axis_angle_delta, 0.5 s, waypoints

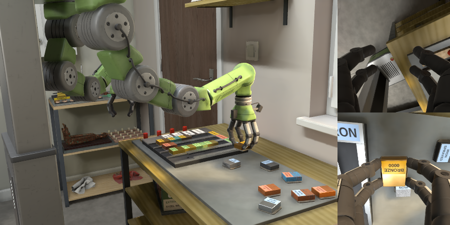R 614 -109 78, 0 0 -100, 3 -100 0, 34, tips 18 -25 146, 18 26 146, -18 25 146, -18 -25 146. L 359 444 132, 0 0 -100, 84 -54 0, 58, tips 18 38 147, 18 -37 147, -18 -37 147, -18 36 147. Base. Camera -228 -1062 498, 47 85 -23, 87 -49 -4

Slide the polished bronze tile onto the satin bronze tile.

right position: -6.4 8.2 0.0; rotation: 0.00 0.01 -1.00 48.3; gripper: 2.0; thumb: 0.0 1.6 -0.5; index: 0.0 -2.4 -0.9; middle: 0.0 -2.4 -0.9; ring: 0.0 2.4 -0.9
left position: 0.0 0.0 0.0; gripper: 5.8; thumb: 0.0 0.0 0.0; index: 0.0 0.0 0.0; middle: 0.0 0.0 0.0; ring: 0.0 0.0 0.0
base: 0.0 0.0 0.0
